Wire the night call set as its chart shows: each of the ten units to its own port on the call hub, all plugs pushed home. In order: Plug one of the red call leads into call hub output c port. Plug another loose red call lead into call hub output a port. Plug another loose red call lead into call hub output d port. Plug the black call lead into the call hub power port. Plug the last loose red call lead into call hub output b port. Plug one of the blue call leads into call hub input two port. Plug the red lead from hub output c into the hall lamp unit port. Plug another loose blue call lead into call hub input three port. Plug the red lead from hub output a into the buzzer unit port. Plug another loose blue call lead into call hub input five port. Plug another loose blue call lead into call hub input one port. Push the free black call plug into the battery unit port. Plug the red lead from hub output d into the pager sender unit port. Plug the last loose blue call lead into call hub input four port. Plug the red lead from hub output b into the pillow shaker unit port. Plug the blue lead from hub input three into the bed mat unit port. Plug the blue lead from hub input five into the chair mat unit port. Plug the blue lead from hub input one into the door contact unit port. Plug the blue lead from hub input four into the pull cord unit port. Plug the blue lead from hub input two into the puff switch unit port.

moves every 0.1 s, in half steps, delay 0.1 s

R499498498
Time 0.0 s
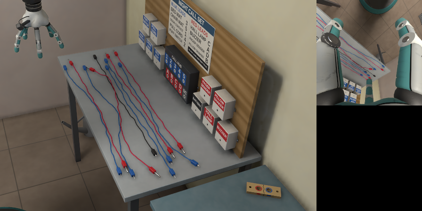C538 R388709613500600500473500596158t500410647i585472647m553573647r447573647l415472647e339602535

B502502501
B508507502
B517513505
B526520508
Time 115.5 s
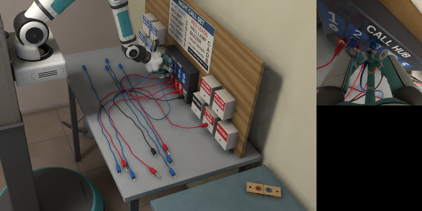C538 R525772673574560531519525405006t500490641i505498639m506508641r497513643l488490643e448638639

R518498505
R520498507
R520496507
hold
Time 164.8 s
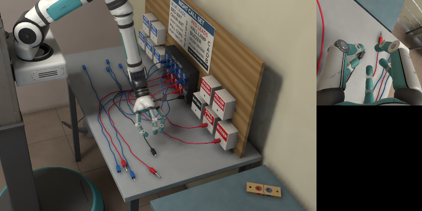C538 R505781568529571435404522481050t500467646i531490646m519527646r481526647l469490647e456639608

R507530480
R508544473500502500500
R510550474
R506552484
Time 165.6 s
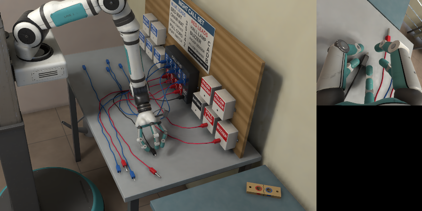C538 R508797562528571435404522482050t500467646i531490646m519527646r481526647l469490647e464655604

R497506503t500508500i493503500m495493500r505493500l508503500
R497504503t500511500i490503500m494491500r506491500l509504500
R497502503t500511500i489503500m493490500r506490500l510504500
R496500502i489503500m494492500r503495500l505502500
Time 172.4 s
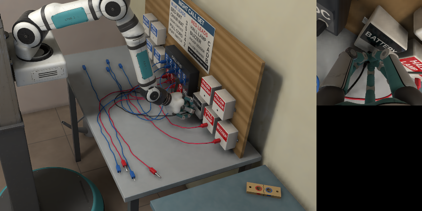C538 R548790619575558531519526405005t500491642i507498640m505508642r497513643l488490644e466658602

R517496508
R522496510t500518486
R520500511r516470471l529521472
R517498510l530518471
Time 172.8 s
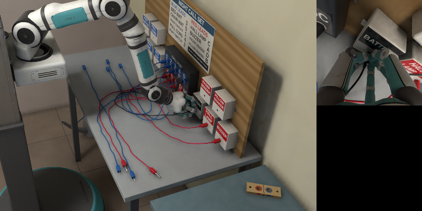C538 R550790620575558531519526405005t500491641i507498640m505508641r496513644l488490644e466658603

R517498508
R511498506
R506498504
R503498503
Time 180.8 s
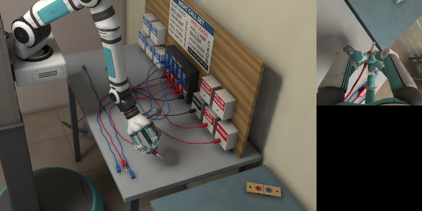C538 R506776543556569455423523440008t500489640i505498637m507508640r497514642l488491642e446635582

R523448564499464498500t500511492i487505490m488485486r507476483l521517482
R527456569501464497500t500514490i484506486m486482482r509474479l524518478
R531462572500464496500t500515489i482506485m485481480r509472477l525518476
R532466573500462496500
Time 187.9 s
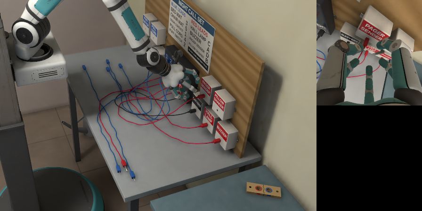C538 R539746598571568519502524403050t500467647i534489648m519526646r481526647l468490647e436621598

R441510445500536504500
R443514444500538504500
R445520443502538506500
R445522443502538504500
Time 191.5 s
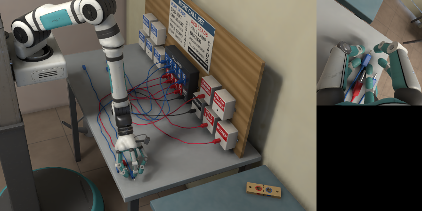C538 R487799528521579443402519490037t500474647i526492646m516522646r484521647l475491647e454650574

R497500503i489503500m493491500r503496500l510504500
Rt500505500i495501500m497496500r500500499l500501500
R496498502t500504500i495502500m497496500l498500499
Rt500503498i497501498m498497498r503493497l506503497
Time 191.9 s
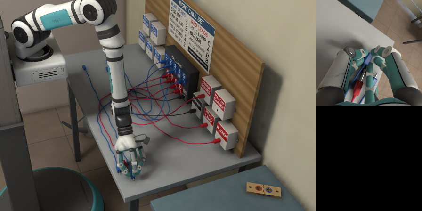C538 R487799528521579443402519490024t500482647i518494647m511515647r487520647l479492647e454650574

R498496501t500509495i488504493m493490493r509485493l516506492
R498490501t500516489i478507484m486481484r517475484l528510483
R498482501t500517488i476508482m485480482r516474480l528512480
R497470503t500519485i474508477m484478477r516470473l531517473
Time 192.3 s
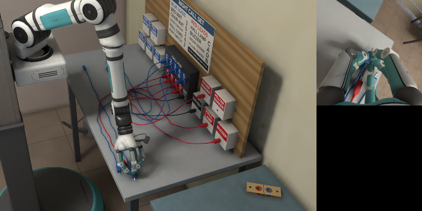C538 R487798528521579443402519490007t500490642i508497641m506508641r496514644l488490644e453649574

R495462504t500519485i474509476m483477475r516469471l531518470
R496456506m483477476l531518471
R494458507i475508478r515470472
R498472505
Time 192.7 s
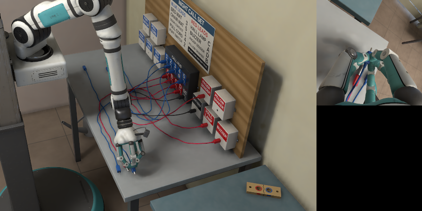C538 R487789530521579443402519490005t500491641i507498640m506508641r497513643l489490644e449641577

hold
R498498501
hold
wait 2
R517480510500496500500
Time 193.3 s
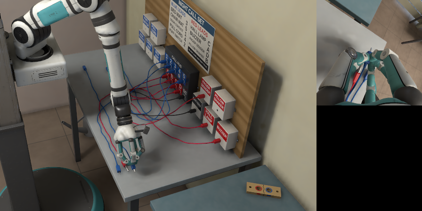C538 R487788530521579443402519490005t500491641i507498640m506508641r497513643l489490644e449640577

R535462520499490498500
R551448532498482496500
R557442541498476494500
R561436550498472494500
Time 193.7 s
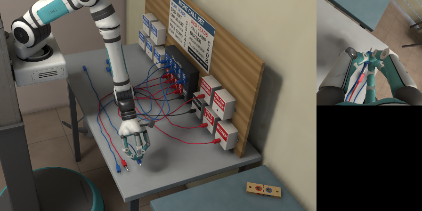C538 R495780535528578444404520480005t500491641i507498640m506508641r497513643l489490644e446634584

R560438559498468494500
R559442566498466494500
R556446574498466494500
R548452582497466493500
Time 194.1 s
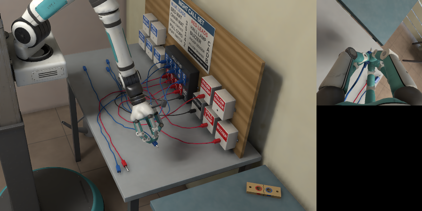C538 R509767548543576451412523458005t500491641i507498640m506508641r497513643l489490644e441626592

R539460590499466492500
R529470597499466494500r514470472
R521476600499466494500
R512484604498466494500
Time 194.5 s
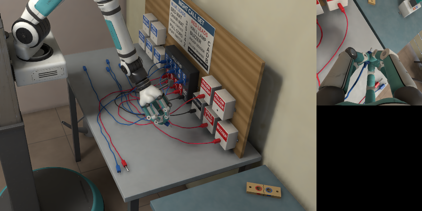C538 R518760568558573463427526437005t500491641i507498640m506508641r497513643l489490644e438622600

R504490605497466493500
R496496606499466492500
R489500607499466494500
R487502606499464494500
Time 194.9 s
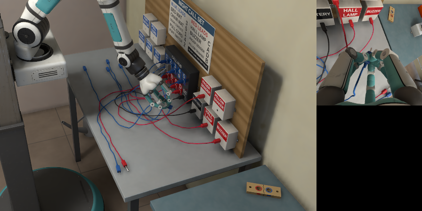C538 R519758592569569477446528421005t500491641i507498640m506508641r497513643l489490644e437620608

R483506603499464494500l530519471
R481508602498466494500
R482508604498466494500
R480510605499466494500
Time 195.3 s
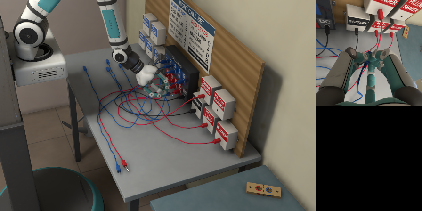C538 R517759615575566494469528409005t500491641i507498640m506508641r497513643l489490644e438621616

R482510604499466494500
R488512603499466494500
R493518601498466494500
R504526596498466494500r514469472
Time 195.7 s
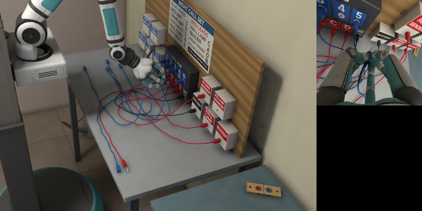C538 R514762639577562513494527404005t500491641i507498640m506508641r497513643l489490644e441625625

R516532589499468494500
R534534568499472494500
R546530546500478496500
R546520526499486498500
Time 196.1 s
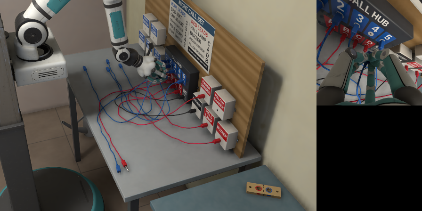C538 R519769657575560528516525404005t500491641i507498640m506508641r497513643l489490644e448634631

R535510515
R518502507
hold
hold
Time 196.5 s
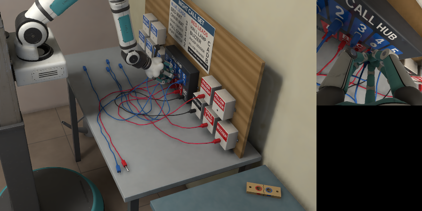C538 R525772661574559531520525405005t500491641i507498640m506508641r497513643l489490644e450637631

R498498496
hold
hold
R498498496r513469472
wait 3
R503496501501500497500
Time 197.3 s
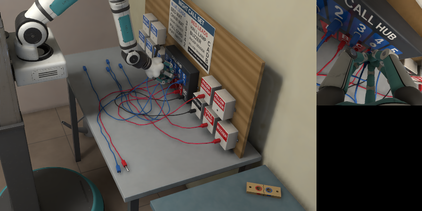C538 R525772660574559531520525405005t500491641i507498640m506508641r497513643l489490644e450637631

R508494503503500497500
R508496503
R507498501
R507498501
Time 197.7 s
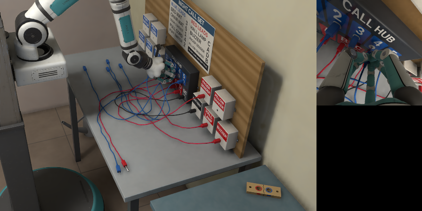C538 R527771661575558532520526405005t500491641i507498640m506508641r497513643l489490644e451637631

R510498502
hold
Rt500518486
hold
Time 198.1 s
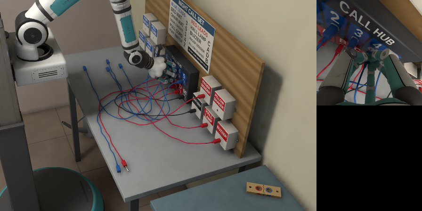C538 R528771662575558532520526405005t500491641i507498640m506508641r497513643l489490644e451638631

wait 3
R502498499
R503498501
R505498502
R508498503
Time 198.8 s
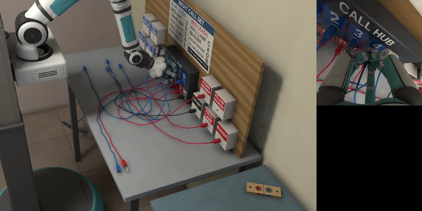C538 R529771662575558532520526405005t500491641i507498640m506508641r497513643l489490644e451638632

R510498502
R510498502
R512498503
R516498506
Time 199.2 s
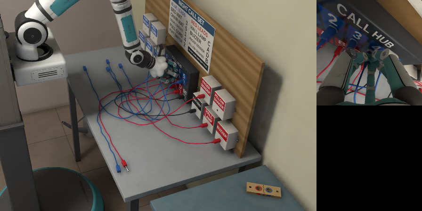C538 R530771662575558532520525405005t500491641i507498640m505508641r497513643l489490644e451638632

R518498507
R518498507
R518496507
R518496505r515470472l531518471
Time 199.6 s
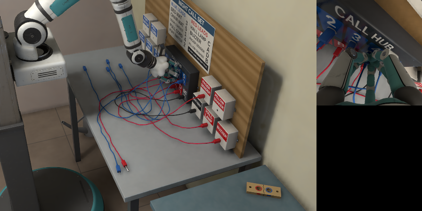C538 R531771663574559531520525405005t500492641i507498640m505508641r496513643l488490644e451639632

R512496503
R507498501
R504498500
hold
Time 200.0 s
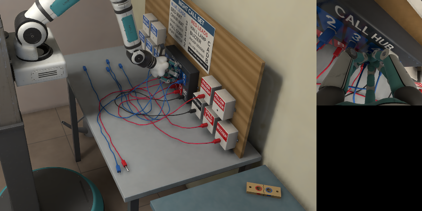C538 R531771663575558532520525405005t500491641i507498640m505508641r497513643l489490644e451639632

hold
R507496501t500510494i487504490m491487489r509483488l517510488
R506494499t500501500i499500500m500499500r500499500l501500500
R506492499t500499500i501500500m500501500r500501500l499500500
R506490499500500496500m501501500
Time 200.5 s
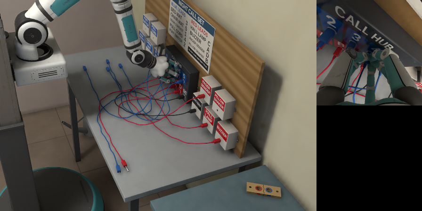C538 R531771663575558532520526405009t500490642i509498641m506509642r495516645l487489645e451638632

R501494497505500487500t500500499i499500499r500499499l500501499
R497494497509500481500t500500499i499500499m500500499r500499499l501501499
R494492496509500481500t500496500i504499500m502503500r498502499l497500499
R493488494506500484500t500488502i512496502m507509502r492506500l489501500
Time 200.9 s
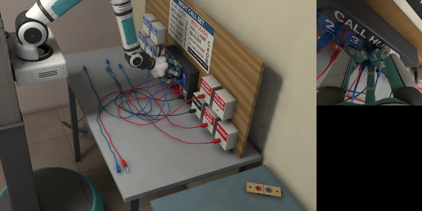C538 R532769663581548534523527407013t500488642i510497641m507511642r494517644l485489645e453641632

R491486493505500491500t500483503i517494504m510513503r489509501l483499501
R491484493502500499500t500484504i517494505m510513504r489509502l486500502
R483478492495500513500t500489503i512496504r492506502l491500502
R476472489488500527500m504505502
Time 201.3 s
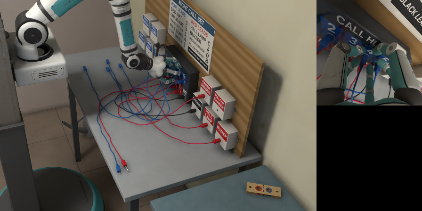C538 R529766662581548534523528407044t500470646i528491646m517524646r483525646l470489646e451638631

R464462483484500533500i504499501
R455458476486500532500
R452462464492508521500t500499500
R454470450498516510500
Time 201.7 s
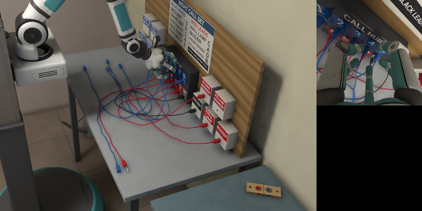C538 R520758657570567527516523404049t500468647i531490647m519526646r481526646l469489646e438623627

R457482431500526504500
R462492416502532504500
R464504407502536504500l500501500
R467510403501538502500
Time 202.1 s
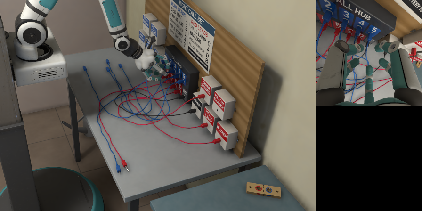C538 R512757640572569513494524403049t500467647i531490647m519526646r481526646l469489646e433618622

R469514402501538502500
R469516402499538503500
R469516402499538503500
R469516402501538502500
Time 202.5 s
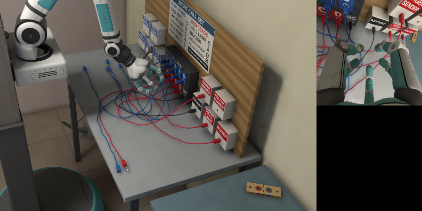C538 R505760619571570493467524409049t500467647i531490647m519526646r481526646l469490646e433618618

R467518403502538504500
R465518404500538504500
R464518407499538503500
R464518407499538503500
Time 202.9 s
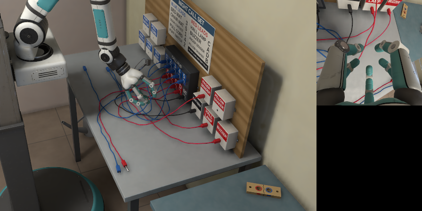C538 R498764598565572475443524422049t500467647i531490647m519526646r481526646l469490646e436620612

R461518406501538502500
R460516406501538502500
R459518409500538504500
R459520409500536504500
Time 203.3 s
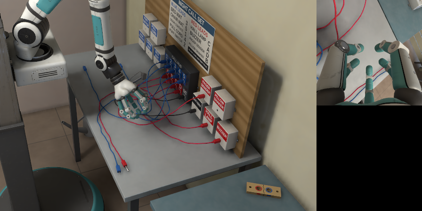C538 R489769577554573458423523441049t500467647i531490647m519526646r481526646l469490646e439622605

R460522408501536502500
R461524410501538502500
R464528416500536504500
R468532425500532504500
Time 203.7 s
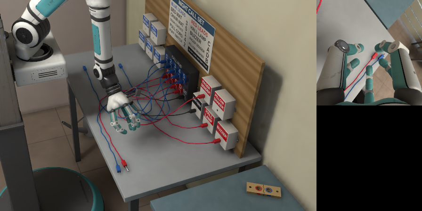C538 R480774558539575447409522464049t500467647i531490647m519526646r481526646l469490646e442626595

R476534440501528502500
R486532458500522500500
R493520479
R498506494498504501500
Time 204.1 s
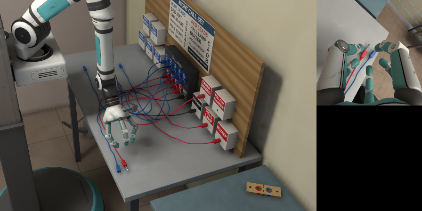C538 R477781548530575442405521478049t500467647i531490647m519526646r481526646l469490646e447632588

hold
hold
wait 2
R498498501
hold
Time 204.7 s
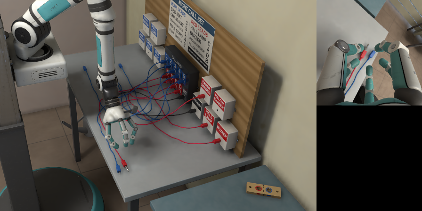C538 R477781549529575441404520479049t500467647i531490647m519526646r481526646l469490646e447632589

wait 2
R503514492
R507530482
R511544476
R511552476
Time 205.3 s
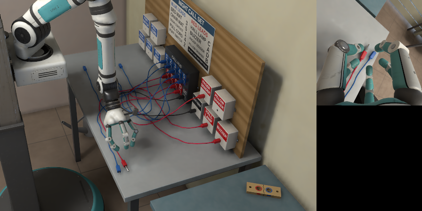C538 R478785546529575441404520479049t500467647i531490647m519526646r481526646l469490646e451638586

R506552484
R500546496
R498534501
R497522499
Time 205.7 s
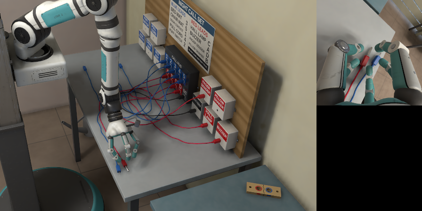C538 R479796543529575441404520479049t500467647i531490647m519526646r481526646l469490646e456648582

R496510500
R493502499t500502500i498500500m499499500r500499500l501500500
R494500501t500505500i495501500m497496500r502497500l504502500
R494502501t500509500i492502500m495493500r504495501l507503500
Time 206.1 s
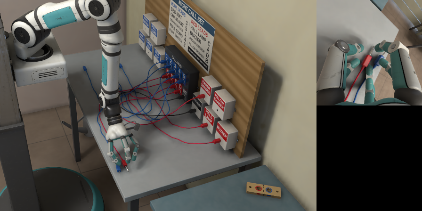C538 R479798543529575441404520479047t500468647i531490647m519526646r482525646l470490646e457649581

R493504503t500511500i490503500m494491500r505493501l510503500
R494502502t500511500i488504500m493490500r506491501l511503500
Rt500503498i495502498m497496498r502496498l504501498
R498500501t500513493i482506490m489485490r511484490l517506490
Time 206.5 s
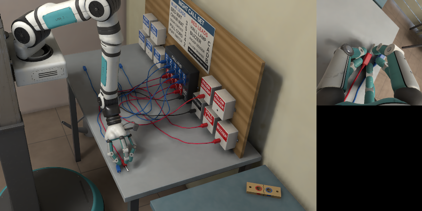C538 R478799544529575441404520479026t500480647i520493647m512517647r488518647l479492647e457650581

Rt500523486i470510478m481475478r518473477l531512478
R498496501t500524486i469510477m481474477r519471476l533513477
R498490501t500519488i476508480m484478480r515472476l529516477
R498482501t500518487i475508479m483477477r515471474l530518474
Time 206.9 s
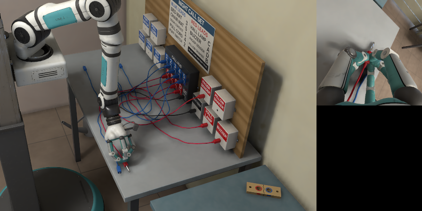C538 R478799544529575441404520479006t500491641i507498639m505508640r496513642l488490643e457649582

R498470501l529518473
R497462503t500518486r515471473
R496456506i476508478
R494458507
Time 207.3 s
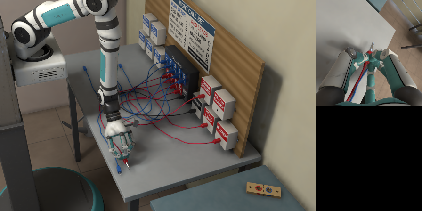C538 R478792544529575441404520479006t500491641i507498640m505508641r497513643l488490643e453642584

R495472504
hold
hold
hold
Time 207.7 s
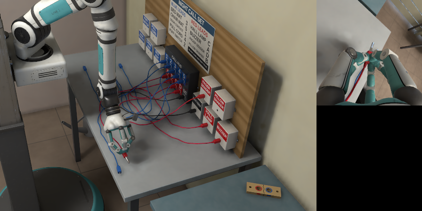C538 R477788545529575441404520479006t500491641i506498640m505508641r497513643l488490643e451639585

hold
hold
R498476505499494498500
R503454512499488498500
R514442518498478496500
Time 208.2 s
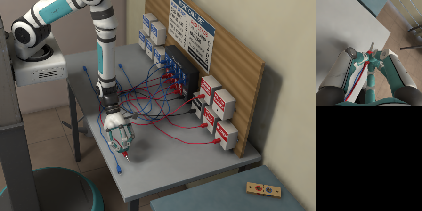C538 R478783546532575442406521474006t500491641i506498640m505508641r497513643l488490643e448635586

R527442521498470494500
R540448522498466494500
R551454522499464494500
R558462523499464494500
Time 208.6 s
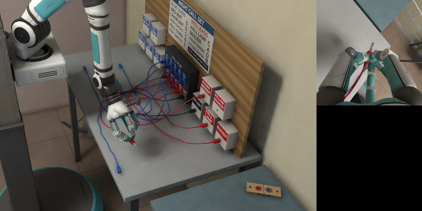C538 R487772551548572451415524452006t500491641i506498640m505508641r497513643l488490643e440626588

R562466523499464492500
R565470524497464493500
R564472522498464494500
R566474522499462494500
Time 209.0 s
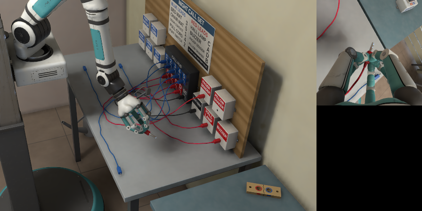C538 R501766557563569464432526431006t500491641i506498640m505508641r497513643l488490643e438624588

R566474522499462494500
R566474522499464492500
R566474522499464492500
R566478522499464494500
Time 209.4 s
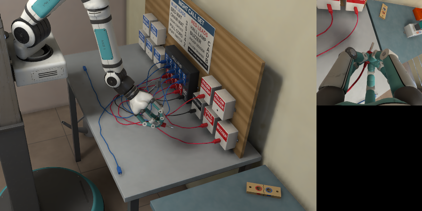C538 R516760562573565482454528415006t500491641i506498639m505508641r497513643l489490643e437624587

R566478522499464494500
R569480523499462494500
R569482525497462493500
R569488525497464493500
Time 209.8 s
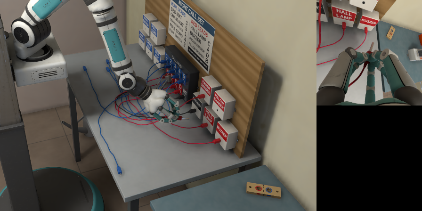C538 R532756567578562502480528406006t500491641i506498639m505508641r497513643l489490643e440627585

R568494525499464494500
R568504525499464494500
R565512524499464494500
R556516524498468494500
